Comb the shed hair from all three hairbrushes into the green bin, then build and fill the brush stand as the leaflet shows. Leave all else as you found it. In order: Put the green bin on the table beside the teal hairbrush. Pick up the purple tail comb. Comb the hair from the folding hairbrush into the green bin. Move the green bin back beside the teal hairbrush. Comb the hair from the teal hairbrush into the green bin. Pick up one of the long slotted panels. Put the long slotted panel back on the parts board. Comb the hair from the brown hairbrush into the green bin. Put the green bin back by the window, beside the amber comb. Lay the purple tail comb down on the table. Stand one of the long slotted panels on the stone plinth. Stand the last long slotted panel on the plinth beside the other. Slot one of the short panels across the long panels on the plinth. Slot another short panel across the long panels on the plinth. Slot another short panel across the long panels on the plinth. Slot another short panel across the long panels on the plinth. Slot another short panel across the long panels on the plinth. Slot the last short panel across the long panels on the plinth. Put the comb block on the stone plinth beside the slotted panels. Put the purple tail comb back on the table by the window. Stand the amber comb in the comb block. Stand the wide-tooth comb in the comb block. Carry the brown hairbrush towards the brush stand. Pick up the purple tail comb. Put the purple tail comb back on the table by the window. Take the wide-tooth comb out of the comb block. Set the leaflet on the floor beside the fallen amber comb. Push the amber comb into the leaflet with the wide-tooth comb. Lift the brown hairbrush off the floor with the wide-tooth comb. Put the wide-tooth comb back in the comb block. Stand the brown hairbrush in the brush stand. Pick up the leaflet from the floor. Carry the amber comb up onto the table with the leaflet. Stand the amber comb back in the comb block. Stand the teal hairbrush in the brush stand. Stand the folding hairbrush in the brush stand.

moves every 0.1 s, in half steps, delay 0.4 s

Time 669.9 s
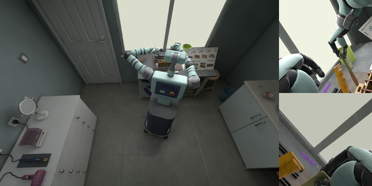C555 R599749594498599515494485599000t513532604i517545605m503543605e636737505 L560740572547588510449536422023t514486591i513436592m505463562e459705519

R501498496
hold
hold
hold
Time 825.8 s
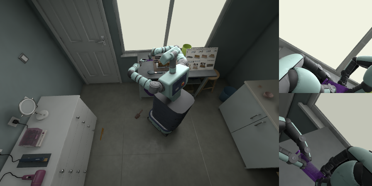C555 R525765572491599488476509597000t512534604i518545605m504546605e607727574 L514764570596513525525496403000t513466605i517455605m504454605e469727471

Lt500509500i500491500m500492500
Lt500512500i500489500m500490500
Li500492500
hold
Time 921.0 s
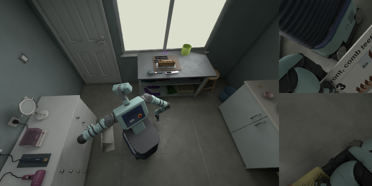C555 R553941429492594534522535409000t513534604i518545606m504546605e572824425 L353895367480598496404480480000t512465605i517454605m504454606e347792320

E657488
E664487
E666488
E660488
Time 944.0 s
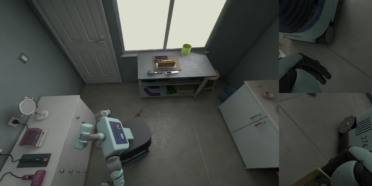C555 R375961401479597490598520493000t512533604i517544605m504546605e383845415 L402910221496587450488450414030t513482604i518440605m503439605e454819202

hold
R504498501
R508498500
R509500502
R509500502
R506498500
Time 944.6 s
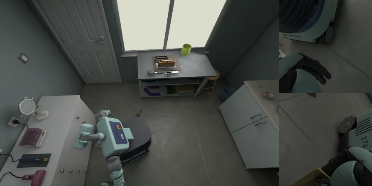C555 R376961401479597490598520493000t512533604i517544605m504546605e383845415 L402910221496587450488450414030t513482604i518440605m503439605e454819202

R504498499
hold
hold
hold
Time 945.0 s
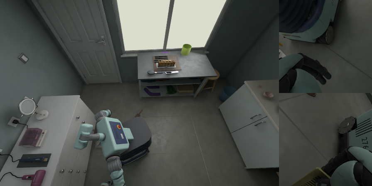C555 R377962402479597490598520493000t512533604i517544605m504546605e384845415 L402910221496587450488450414030t513482604i518440605m503439605e454819202

R498496501
R494496500
R489496499
R487496499
R485496500
R485498500
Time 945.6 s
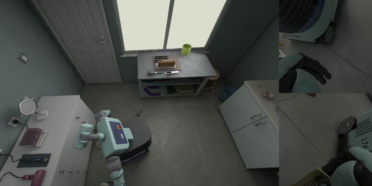C555 R377961402479597490598520493000t512533604i517544605m504546605e384845415 L402910221496587450488450414030t513482604i518440605m503439605e454819202

R485498498
R483498499
R483498499
R485498500
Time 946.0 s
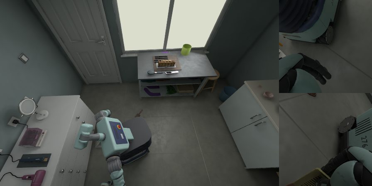C555 R374961401479597490598520493000t512533604i517544605m504546605e382845415 L402910221496587450488450414030t513482604i518440605m503439605e454819202

R485498500
R483500499
R485500498
R489500499
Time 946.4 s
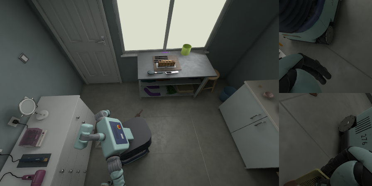C555 R371960401479597490598520493000t512533604i517544605m504546605e381845415 L402910221496587450488450414030t513482604i518440605m503439605e454819202

hold
hold
R500500500
hold
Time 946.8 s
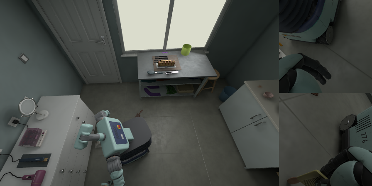C555 R368960401479597490598520493000t512533604i517544605m504545605e379845414 L402910221496587450488450414030t513482604i518440605m503439605e454819202

hold
R506500500
R513500501
R516500499t503511496i500494498m499499500
R517500501
R517500501
R519500501
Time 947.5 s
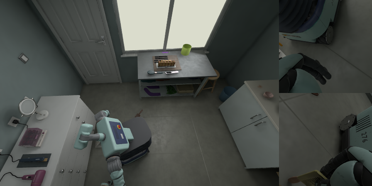C555 R368960401479597490598520493000t512533604i517544605m504545605e378845414 L402910221496587450488450414030t513482604i518440605m503439605e454819202

R519498501
R516498499
R513498501
R513498501
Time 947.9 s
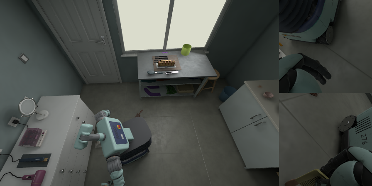C555 R370960401479597490598520493000t513533604i518544606m503546605e380845415 L402910221496587450488450414030t513482604i518440605m503439605e454819202

R513496501
R511496501t501509497i499493497
hold
hold
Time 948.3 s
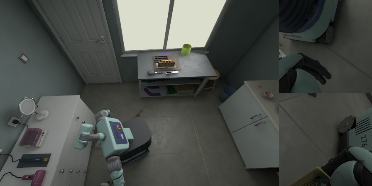C555 R374960401479597490598520493000t513534604i518545606m503546605e382845415 L402910221496587450488450414030t513482604i518440605m503439605e454819202

hold
R496498501499500496500
R490496501498500494500
R485496500500498492500
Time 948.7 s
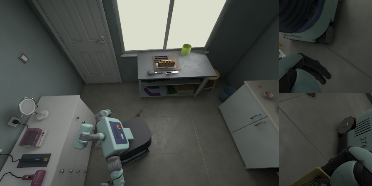C555 R376960401479597490598520493000t513533604i518544606m503546605e383844416 L402910221496587450488450414030t513482604i518440605m503439605e454819202

R483496499501496489500
R483494499501496489500
R483494499499498490500
R485496500500498492500
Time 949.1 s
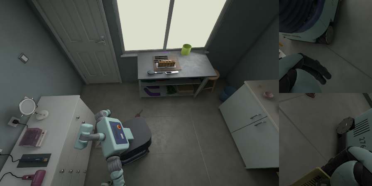C555 R375960401482598489598518493000t513533604i518544605m503546605e382845415 L402910221496587450488450414030t513482604i518440605m503439605e454819202

R487498499500498494500
R489498499
R492498500
hold
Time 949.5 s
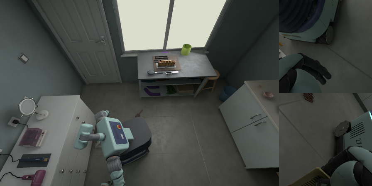C555 R372960401490599489599510495000t513533604i518544605m503546605e377846412 L402910221496587450488450414030t513482604i518440605m503439605e454819202

hold
R500498500
Rm501497499
hold
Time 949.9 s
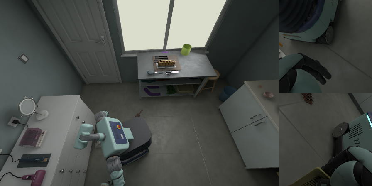C555 R369960401493599489600507496000t513533604i518544605m503546605e375847410 L402910221496587450488450414030t513482604i518440605m503439605e454819202

R496498499
R491498498
R491498498
R489496499
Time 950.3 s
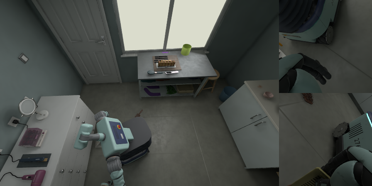C555 R369960401493599489600507496000t513533604i518544605m503546605e374847410 L402910221496587450488450414030t513482604i518440605m503439605e454819202

R487496499
R489498499
R489498499
R491498498
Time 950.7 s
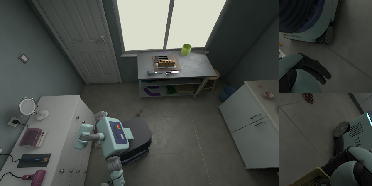C555 R367960401493599489600507496000t513533604i518544605m504546606e373847409 L402910221496587450488450414030t513482604i518440605m503439605e454819202

R496498499
hold
hold
R500498500499500504500
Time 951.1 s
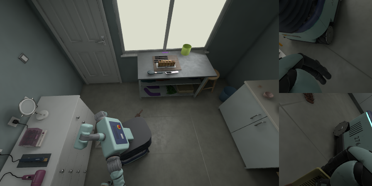C555 R365960401493599489600507496000t513533604i518544605m504546605e372848408 L402910221496587450488450414030t513482604i518440605m503439605e454819202

R502498499500500506500
R502498501500500508500
R501500502499500511500
R502498501499498511500
R502498499498498509500
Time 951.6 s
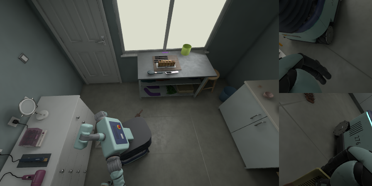C555 R364960401492599489600508496000t513533604i518544605m504546605e372847408 L402910221496587450488450414030t513482604i518440605m503439605e454819202

R502498499499500504500
R500498500
hold
hold
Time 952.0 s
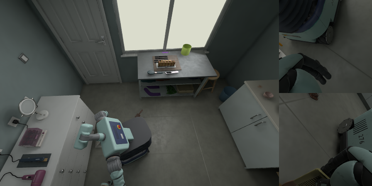C555 R364960401486598488599514496000t513533604i518544605m504546605e375846412 L402910221496587450488450414030t513482604i518440605m503439605e454819202

R502498499499500498500
R502498499500500494500
R504498501500500492500
R506498500500500492500
R508498500
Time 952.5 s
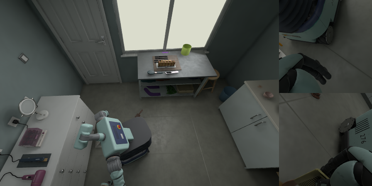C555 R364960401483598488599517497000t513533604i518544605m504546605e375846412 L402910221496587450488450414030t513482604i518440605m503439605e454819202

R511496501
R513494502
R515494502
R517494501501500502500
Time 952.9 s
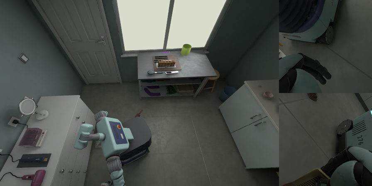C555 R366960401488599488599511497000t513533604i518544605m504546605e374847410 L402910221496587450488450414030t513482604i518440605m503439605e454819202

R519496501499500504500
R521498500498500507500
R521500500500500506500i499494498m500497498
R519502501500500506500
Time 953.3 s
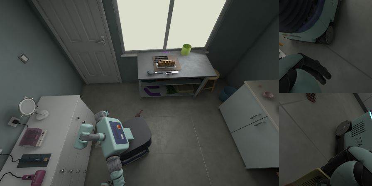C555 R368959401489599488599511497000t513533604i518544605m504546605e376846412 L402910221496587450488450414030t513482604i518440605m503439605e454819202

R517502501499500504500
R511500501499500502500
hold
hold
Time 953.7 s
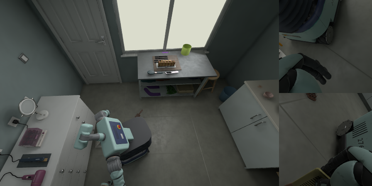C555 R372959401485598488599515497000t513533604i518544605m504546605e379845415 L402910221496587450488450414030t513482604i518440605m503439605e454819202

hold
R500502500506496507500
R502504499510494512500
R506504498507496509500
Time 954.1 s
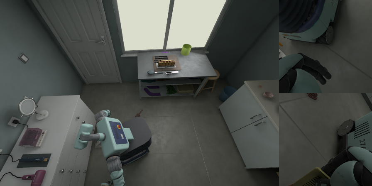C555 R375960401483598488598517497000t513533604i518544606m504545605e381845415 L402910221496587450488450414030t513482604i518440605m503439605e454819202

R510502499
R511502501
R509502502
hold
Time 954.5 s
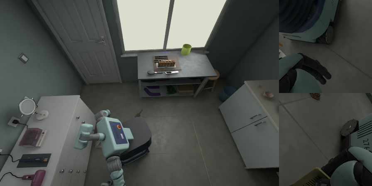C555 R375961401479597491598521500000t513533604i518544606m504545605e382845415 L402910221496587450488450414030t513482604i518440605m503439605e454819202

R502498499
hold
hold
R496498499498502499500
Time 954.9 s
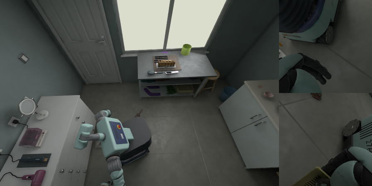C555 R377962401478597492597523501000t513533604i518544606m504545605e383845415 L402910221496587450488450414030t513482604i518440605m503439605e454819202

R492496500497504497500
R488496501497506497500
R487496499495506497500
R487496499495504497500
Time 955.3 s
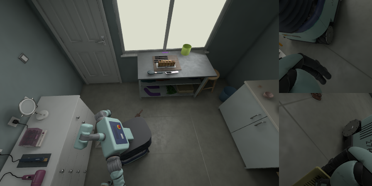C555 R377962401478597491597522500000t513533604i518544606m504545605e383845415 L402910221496587450488450414030t513482604i518440605m503439605e454819202

R485496500497504497500
R484496501498502501500
R483496499
R483496499
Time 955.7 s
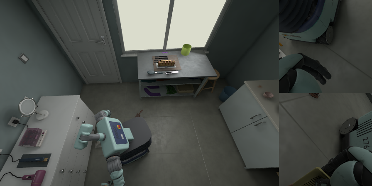C555 R374961401480597489598520496000t513533604i518544606m504545605e382845414 L402910221496587450488450414030t513482604i518440605m503439605e454819202

R484496501
R485496500
R485498498501500502500
R485498498
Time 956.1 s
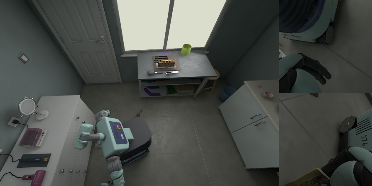C555 R371960401480597488598520495000t513533604i518544606m504545605e380845414 L402910221496587450488450414030t513482604i518440605m503439605e454819202

R485496498499500502500
R483498499
R483498499
R485498500501500502500t500510496i500493497m500498499
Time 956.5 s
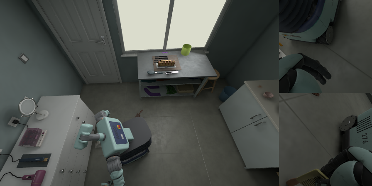C555 R367960401479597489598520495000t513533604i518544606m504545605e378845414 L402910221496587450488450414030t513482604i518440605m503439605e454819202

R490498501
R494496500
hold
hold
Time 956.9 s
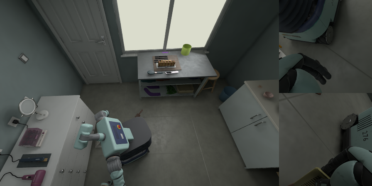C555 R364960400478597488598521495000t513533604i518544606m504545605e377845413 L402910221496587450488450414030t513482604i518440605m503439605e454819202

hold
R509496502
R515494502
R520494503
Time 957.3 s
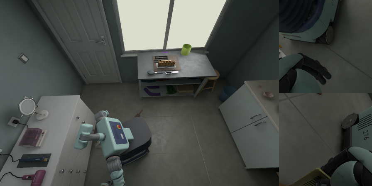C555 R362960400478597488597522495000t512533604i518544605m504546605e376845413 L402910221496587450488450414030t513482604i518440605m503439605e454819202

R523496502
R526498503499502498500
R524498504
R521500500
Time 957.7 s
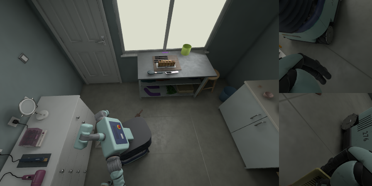C555 R364960401478597488597522495000t512533604i518544605m504546605e377845414 L402910221496587450488450414030t513482604i518440605m503439605e454819202

R518502499
R513506501
R507508502t502509497
R502506501
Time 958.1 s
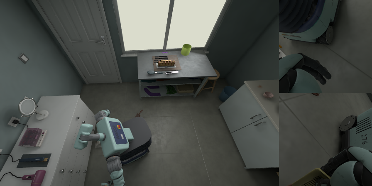C555 R369960401479597488598521494000t512533604i518544605m504546605e380844415 L402910221496587450488450414030t513482604i518440605m503439605e454819202

R502504499
R502502499
R500502500
hold
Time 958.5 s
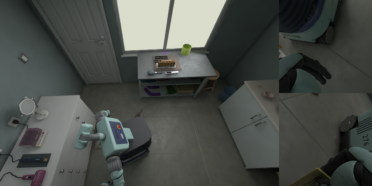C555 R372962401479597488598521494000t512533604i518544605m504546605e381845414 L402910221496587450488450414030t513482604i518440605m503439605e454819202

hold
R493500498
R487498498
R485498498499498502500
R483498499
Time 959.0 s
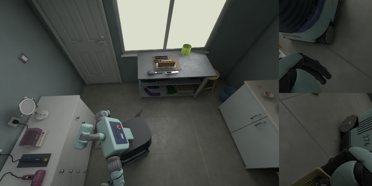C555 R372962402479597488598521494000t512533604i518544605m504546605e381846413 L402910221496587450488450414030t513482604i518440605m503439605e454819202

R480498497
R480498497
R481500499
R481500499
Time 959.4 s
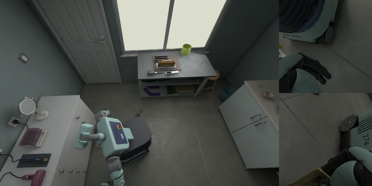C555 R371962401478597488598521494000t512533604i518544605m504546605e380846414 L402910221496587450488450414030t513482604i518440605m503439605e454819202

R483498499
R483500499
R481500499501500502500
R483500499
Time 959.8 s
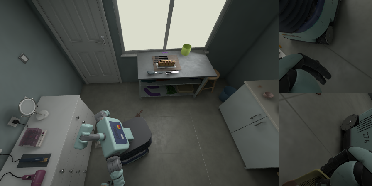C555 R367961401478597488598522495000t512533604i518543605m504545604e378846413 L402910221496587450488450414030t513482604i518440605m503439605e454819202

R483500499
R483500499t502511497i499495498m500499500
R485500498499500502500
R487500498
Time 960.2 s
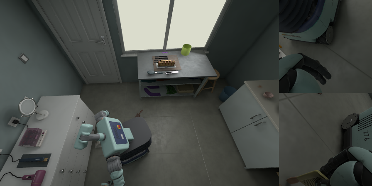C555 R363960401477597488597522494000t512532604i518543605m504545604e377846413 L402910221496587450488450414030t513482604i518440605m503439605e454819202

hold
hold
hold
R496500499501500502500
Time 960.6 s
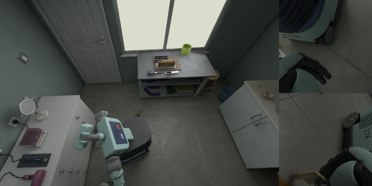C555 R360960401477596488597523494000t512532605i518544605m504545605e375846412 L402910221496587450488450414030t513482604i518440605m503439605e454819202

R494500500
R492500500499502504500
R489500499500502506500
R487500499500500506500
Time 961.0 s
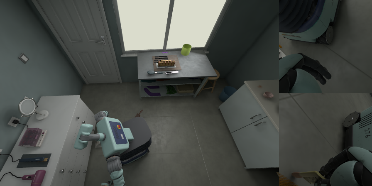C555 R359960400477596488597523494000t512532605i518544605m504545605e374846411 L402910221496587450488450414030t513482604i518440605m503439605e454819202

R489500499
R489500499499500504500
R491500498
R494500500499500504500
